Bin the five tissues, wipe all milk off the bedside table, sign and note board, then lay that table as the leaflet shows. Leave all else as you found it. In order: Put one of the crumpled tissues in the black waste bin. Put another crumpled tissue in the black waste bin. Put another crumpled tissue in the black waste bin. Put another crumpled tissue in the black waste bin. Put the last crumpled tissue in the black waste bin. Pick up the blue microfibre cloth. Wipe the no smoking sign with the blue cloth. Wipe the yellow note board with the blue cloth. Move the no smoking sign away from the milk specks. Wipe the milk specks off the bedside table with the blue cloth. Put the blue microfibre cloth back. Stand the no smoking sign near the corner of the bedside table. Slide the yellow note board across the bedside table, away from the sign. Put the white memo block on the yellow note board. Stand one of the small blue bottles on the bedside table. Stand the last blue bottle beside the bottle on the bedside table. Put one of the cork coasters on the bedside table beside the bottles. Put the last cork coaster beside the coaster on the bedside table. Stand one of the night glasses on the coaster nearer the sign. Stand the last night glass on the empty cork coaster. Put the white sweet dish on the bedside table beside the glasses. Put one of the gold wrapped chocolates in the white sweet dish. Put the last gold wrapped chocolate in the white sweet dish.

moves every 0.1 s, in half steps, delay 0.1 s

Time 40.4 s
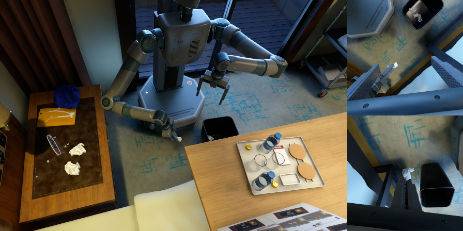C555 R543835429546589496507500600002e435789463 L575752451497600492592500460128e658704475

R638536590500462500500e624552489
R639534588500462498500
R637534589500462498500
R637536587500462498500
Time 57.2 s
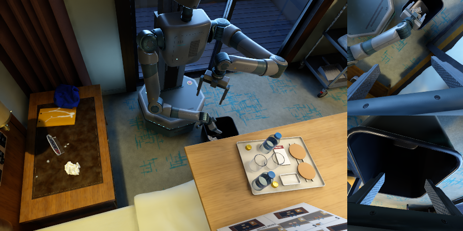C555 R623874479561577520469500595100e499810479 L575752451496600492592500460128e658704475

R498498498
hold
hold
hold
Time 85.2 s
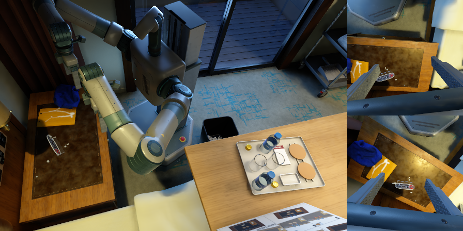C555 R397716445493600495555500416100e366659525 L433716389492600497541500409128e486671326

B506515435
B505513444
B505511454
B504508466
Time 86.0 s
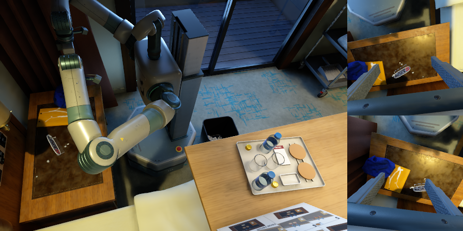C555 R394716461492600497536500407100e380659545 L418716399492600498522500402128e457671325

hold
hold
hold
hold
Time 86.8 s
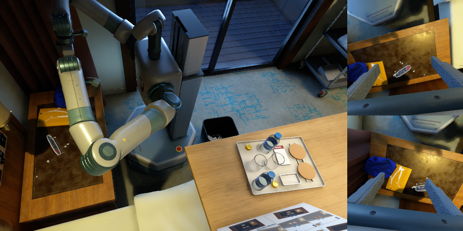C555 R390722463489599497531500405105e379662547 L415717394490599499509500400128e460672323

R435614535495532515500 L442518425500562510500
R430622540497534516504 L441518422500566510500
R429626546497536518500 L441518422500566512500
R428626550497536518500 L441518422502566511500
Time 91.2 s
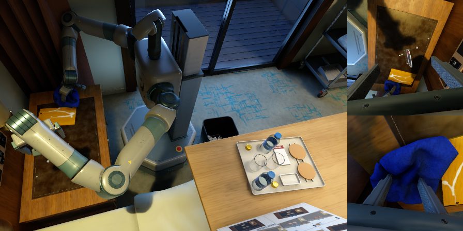C555 R348816492461591514468501405061e370717558 L386726360485597521419500442128e465697312

R498502498496500499490
R498502498496500499490
R498502498496500499490
R500502498498498502490
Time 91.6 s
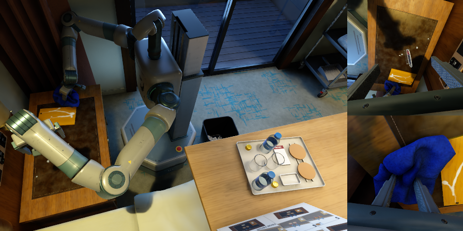C555 R348816492462591514468501405042e370717559 L386726360485597521419500442128e465697312

R500502498498498502490
R500504498498500502490
R498504498498500500490
R498504498498500500490
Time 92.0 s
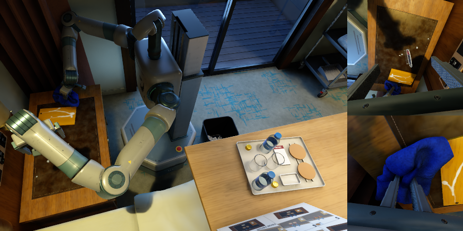C555 R348816492461591514468501405024e370717559 L386726360485597521419500442128e465697312

R498502498498500500490
R498502498496500501492
R500504498496500501493
R500504498
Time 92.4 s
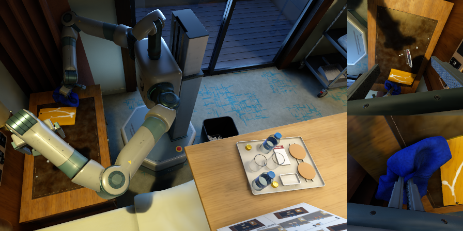C555 R348816492461591514468501405007e370717559 L386726360485597521419500442128e465697312

hold
hold
hold
hold
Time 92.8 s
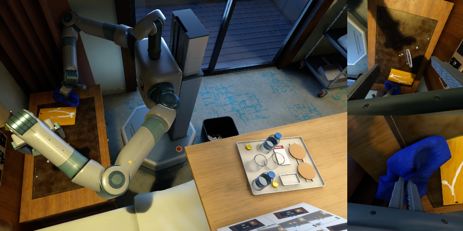C555 R348816492461591513468500405007e370717559 L386726360485597521419500442128e465697312

hold
hold
hold
hold
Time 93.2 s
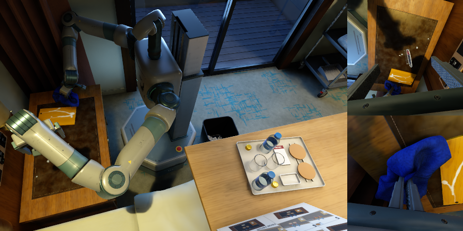C555 R348816492461591513468500405007e370717559 L386726360485597521419500442128e465697312

hold
hold
hold
hold
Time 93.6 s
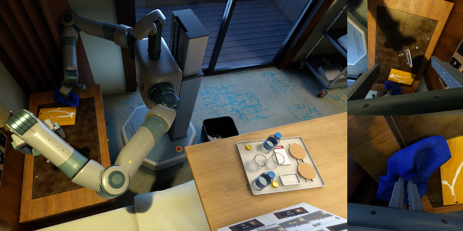C555 R348816492461591513468500405007e370717559 L386726360485597521419500442128e465697312

hold
hold
hold
hold
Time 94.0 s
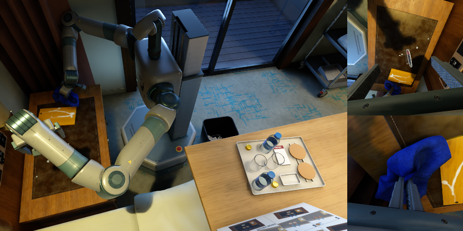C555 R348816492461591513468500405007e370717559 L386726360485597521419500442128e465697312

hold
hold
hold
hold
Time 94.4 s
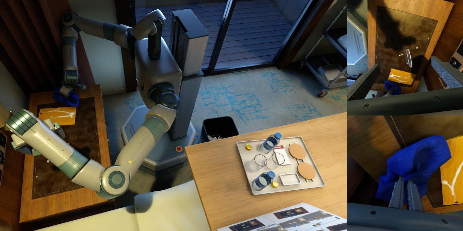C555 R348816492461591513468500405007e370717559 L386726360485597521419500442128e465697312

hold
hold
hold
hold
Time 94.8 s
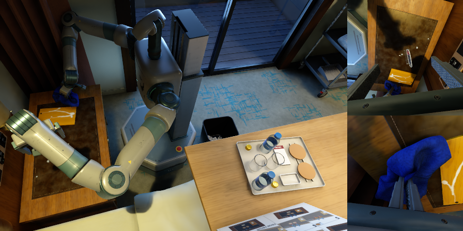C555 R348816492461591513468500405007e370717559 L386726360485597521419500442128e465697312

hold
hold
hold
hold
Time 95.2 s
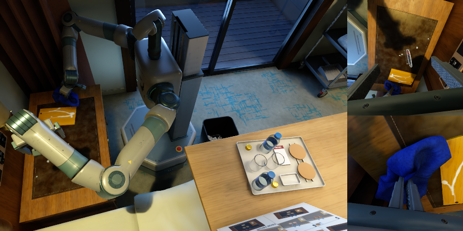C555 R348816492461591513468500405007e370717559 L386726360485597521419500442128e465697312

hold
hold
hold
hold
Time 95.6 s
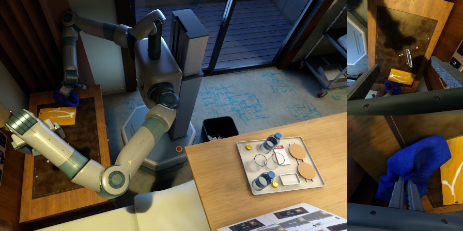C555 R348816492461591513468500405007e370717559 L386726360485597521419500442128e465697312

hold
hold
hold
hold
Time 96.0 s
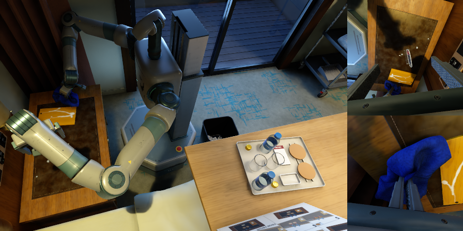C555 R348816492461591513468500405007e370717559 L386726360485597521419500442128e465697312

hold
hold
L491522506500492500496
R500500498 L481550513502482500489
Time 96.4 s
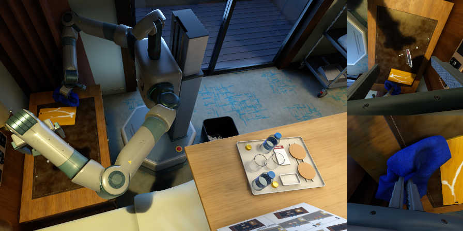C555 R348816492461591513468500405007e370717559 L386726360484597521419500441124e465697312

R500478498e500482502 L468588523502468500500
R498450498e501464504 L456614529502458502493e486550501
R497410495500498500500 L449632536501452504500e483558503
R500388490501494504500 L445640537503446505490e472564509
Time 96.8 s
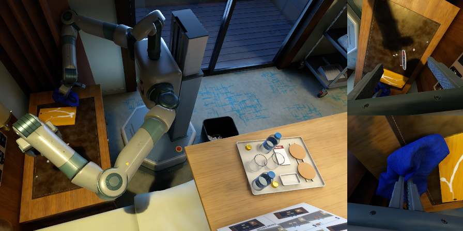C555 R347809491461591513468500405007e370712560 L379744364480596518434500425110e463705312

R497406459502478513500 L442642541503442505500e465566516
R495440426504462523500 L436642541503436505490
R489480401505448531500 L431638545501434506500
R489500388502444537500e475520424 L429628544501430506500
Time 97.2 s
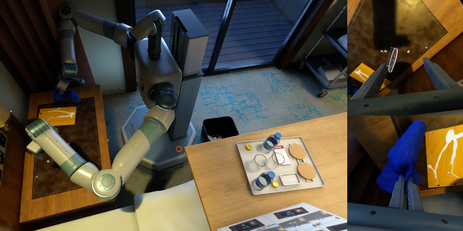C555 R346797481450586506487499401007e368707555 L368769372473596510466500406090e456716316

R492510385498442536500e478526427 L429616546501430508500
R494512383496440536500e485532438 L431604545501430508500
R497512382492440535500e487538449 L431590545499430508500
R499516382490440535500 L431578543499428506500
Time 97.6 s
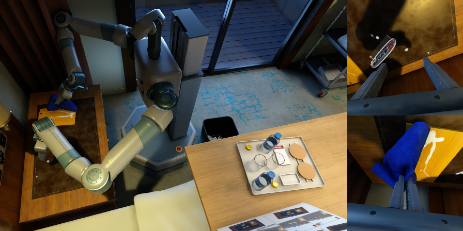C555 R344799461434573485521499402006e365711543 L357788380467595498507500400090e443726326

R506514377486444532500e495550460 L429558544499428506500
R516514377487448530500e494550452 L433548543499430506500
R533518380488464520500e493546428 L444552543503436494500
R547524386494478511500e494550406 L458564539509446483500
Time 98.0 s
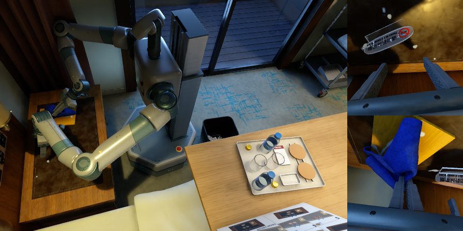C555 R344802443430561462548500412006e364717538 L346797387469594486542500409090e433731338

R556522390e497546390 L480572533522464469500
R559524395498496502500e505548381 L502578523529482461500
R556524402e510544386 L515568517529494462500
R545524408e514540397 L521554518523500472500
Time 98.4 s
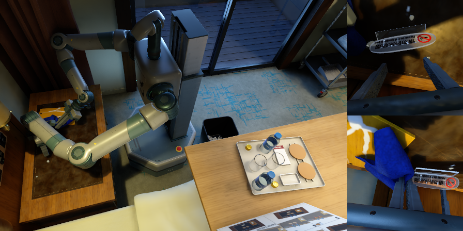C555 R354807422431558456553499415006e363727515 L343812392493600494560499420090e423739355

R521524425e514532421 L525536521
R501522437e512524443 L527522519507500493500
R484520451e509516461 L520510516502500498500
R478518462
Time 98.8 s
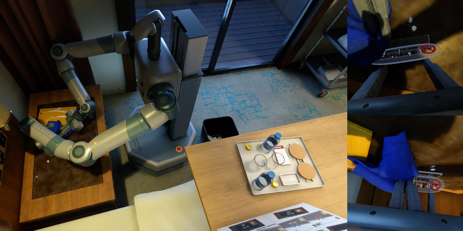C555 R356811411431558456553499415006e364731505 L347817395500600500560500420090e423742357

R482512476
R492506488500500500500
hold
hold
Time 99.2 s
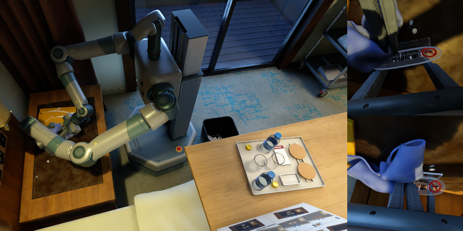C555 R353813407431557456553499415006e365732502 L348817396500600500560500420090e423742357

hold
hold
hold
L502498498
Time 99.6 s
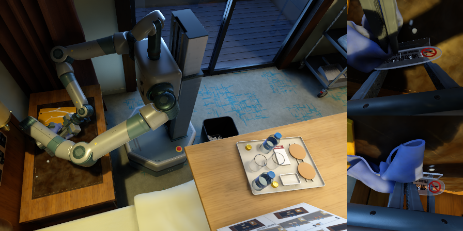C555 R353813407431557456553499415006e365732501 L348817396500600500560500420090e423742357

hold
hold
hold
R498500500
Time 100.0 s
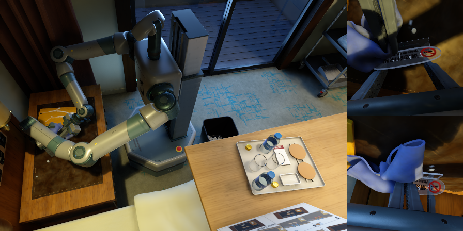C555 R353813407431557456553499415006e365732502 L348817395500600500560500420090e423742357

R498502498
R507502483
R518504467
R531504453
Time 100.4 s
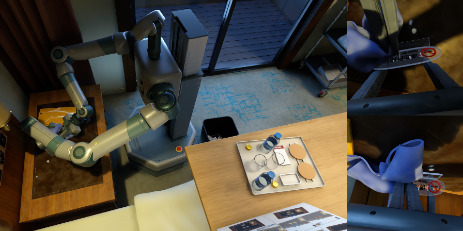C555 R353813405431557457553499415006e366733499 L348817395500600500560500420090e423742357

R540502448
R542502447
R542504447
R540504446500500500500
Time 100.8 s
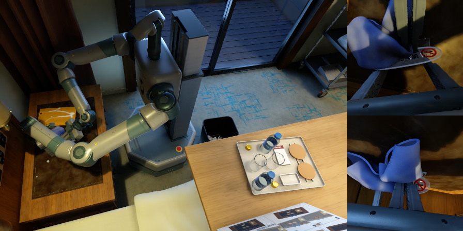C555 R359813396430557457553500415007e368737491 L348817395500600500560500420090e423742357

R540504446
R526494454
R510480467
R485478493
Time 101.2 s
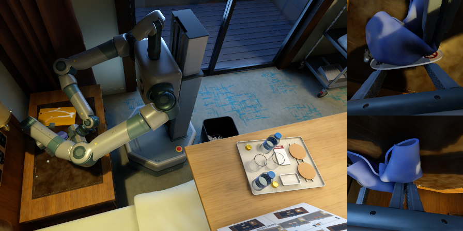C555 R364813389430557457552500415006e371739484 L348817395500600500560500420090e423742357

R470484519500498500500 L502498500
R458492541
R454498551
R452498552
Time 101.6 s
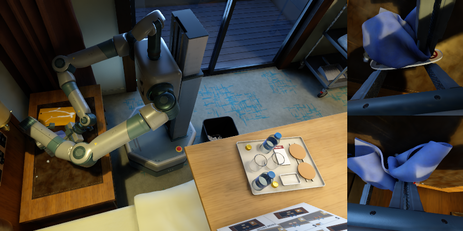C555 R358810393431558457553500415006e369737490 L348817395500600500560500420090e423742356

R452500552
R452500552
R452500552
R452500552
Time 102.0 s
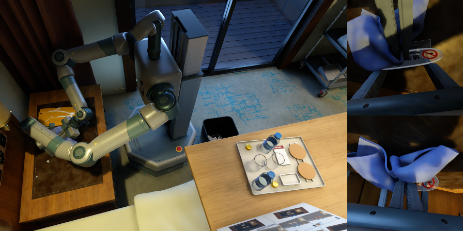C555 R351811402431558456553500415006e366736501 L347817395500600500560500420090e423742356

R452500550
R473500524
R502500490
R525500460
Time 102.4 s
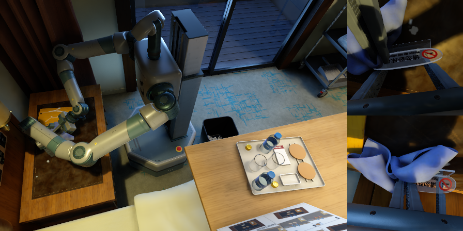C555 R347811408431557457553500415006e365736508 L347817395500600500561500421090e423742356

R538500444
R541500442
R541500440
R541500440
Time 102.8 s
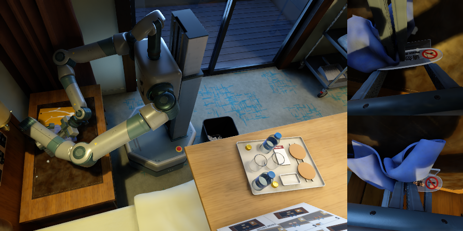C555 R353811399430558457553500415007e367739499 L347817395500600500561500421090e423742356

R541500440
R541500440
R541502442
R531510461
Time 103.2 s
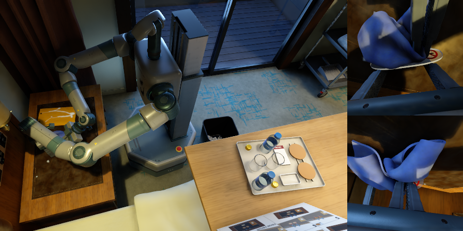C555 R360811389430558457553501415007e371743489 L347817394500600500560500420090e423742356

R521522485
R500524512
R483518529
R469510539
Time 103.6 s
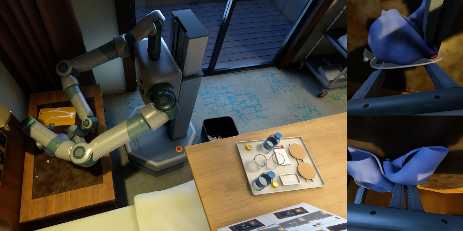C555 R362813389430557456553500415006e372746489 L348817395500600500559500420090e423742357

R461510546500500498495
R459510546
R459510546
R467510535
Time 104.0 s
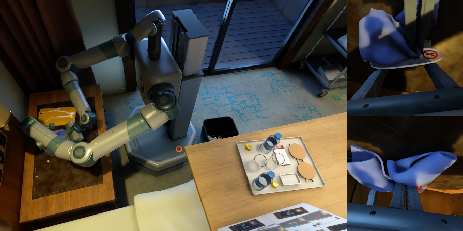C555 R358813395431557456554500416004e370746495 L347817395500600500559500420090e423742357

R478510520
hold
hold
hold
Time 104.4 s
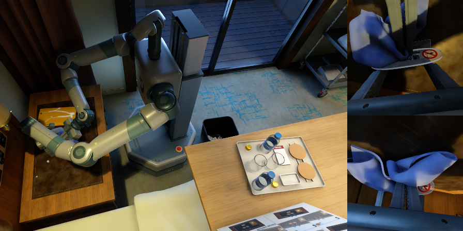C555 R355813399431557456554499416004e369745501 L347817395500600500560500420090e423742357

Re501498494
R502502513 L496490499497500504500
R517490529 L484472489495500507500
R517478556e489486541 L475444483484502520500
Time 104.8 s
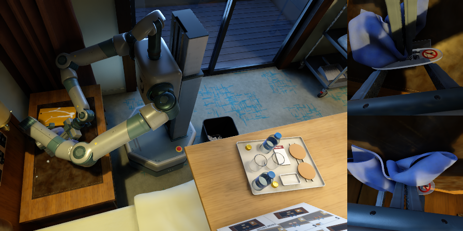C555 R356813400431557456553500415004e368744501 L346816394499600499560500420090e423742356

R502464582e482472570 L475416481474504534500
R467456604e478458604 L488414490471516538496
R434456618e479448632 L498432502481536527500
R416462621e485442644 L508462512492556511496
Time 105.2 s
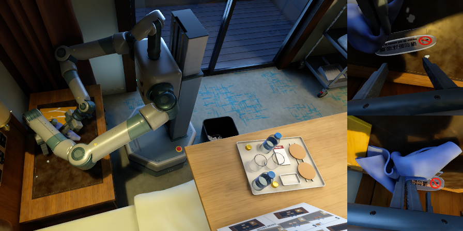C555 R353807416431557456553500415004e365738517 L343803393479597487553500415086e425735350

R410464616e495446641 L513482517500566498500
R423470600e503454620 L519494520504570491497
R439476579e506462592 L519498518504570487500
R462482552 L521500518503570484497
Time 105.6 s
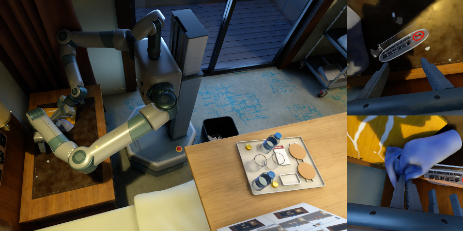C555 R339802435431557456553500415004e365729539 L346801395479598496515499401079e427732346

R481490527 L520500516500570486500
L522500516499572486500
L522498516499572486500
L522498514497570485500
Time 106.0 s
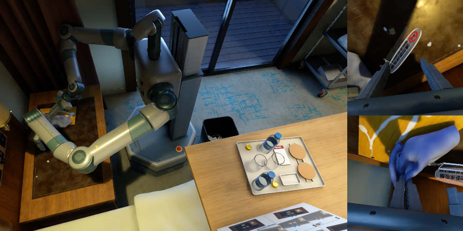C555 R337801438431558456553500415004e366728543 L349801398487599503473499404076e427731346

L522498514496570487500
L522500512494570489500
L523500510492568488500e484488520
L519500509492560490500e484486520
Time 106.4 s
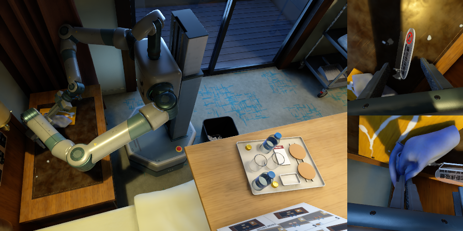C555 R337801438431558456553500415004e366728543 L353801400496600503436500423076e425730349

L515498507493548493500
L509498504497532495500
L508498501498518498500
hold
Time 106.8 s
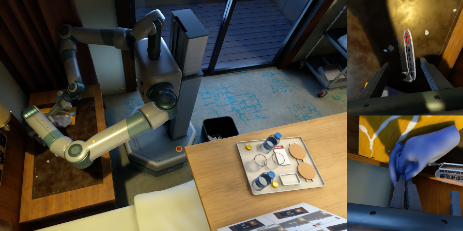C555 R337801438431558456553500415004e366728543 L355801401500600500420500440076e423728350

hold
hold
hold
hold
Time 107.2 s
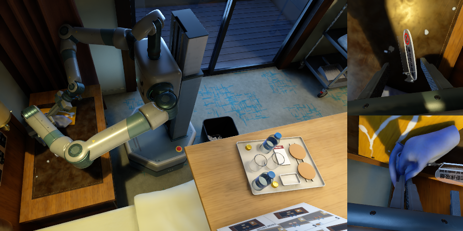C555 R337801438431558456553500415004e366728543 L355801401500600500420500440076e423728350

hold
R502496498
hold
hold
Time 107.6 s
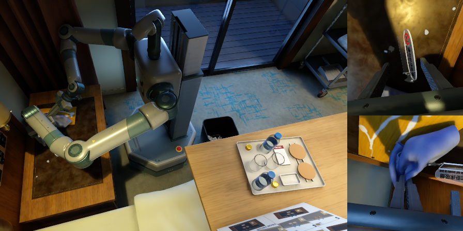C555 R337801438431558456553500415004e366728543 L355801401500600500420500440076e423728350

R500498498
hold
L500500498500500500494
R502498500 L497518491500498500500
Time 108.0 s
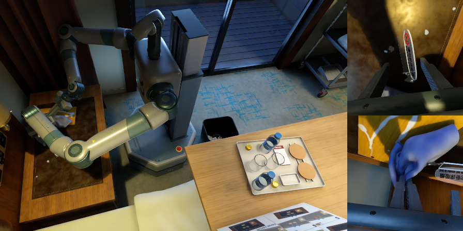C555 R337800438431558456553500415004e366728543 L355801401500600500420500440072e423728350

L497538483500496500496
L497558483
L498566489
L501564496
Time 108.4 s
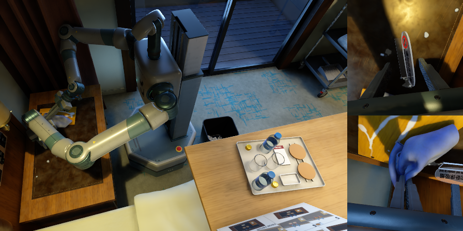C555 R337801438431558456553500415004e366728543 L354808399500600500421500439068e424731351

L502556500
L502536500
hold
hold
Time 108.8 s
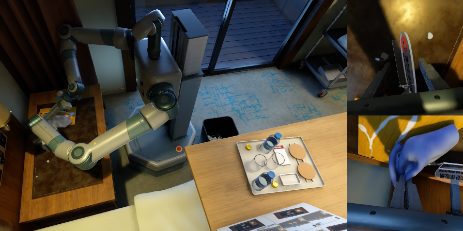C555 R337801438431558456553500415004e366728543 L354817398500600500421500439068e424737352

L502498500500500500465
hold
hold
hold
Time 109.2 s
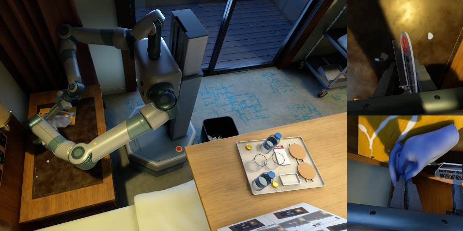C555 R337800438431558456553500415004e366728543 L354817398500600500421500439033e424737352

hold
hold
R502474500 L502500500500500500540
R502446500 L502496500500500500540
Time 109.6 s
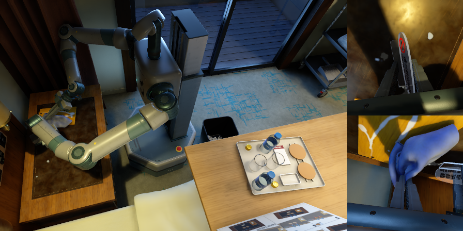C555 R337800438431558456553500415004e366727543 L354817398500600500421500439050e424737352

R502414500e497448506 L502478500500500500526
R502400498e495430503 L502454500
R502404498 L500426500e495458491
R502424498 L500414498e496450489
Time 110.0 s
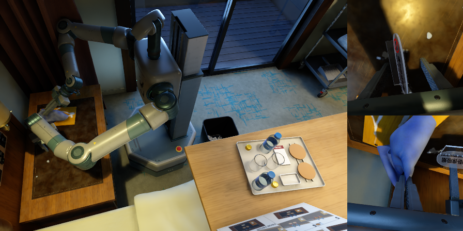C555 R337787438431557456553500415004e365720545 L354813399501600500421500439076e424736352

R502454500 L500426500
L502448500500502500500
L502474500
hold
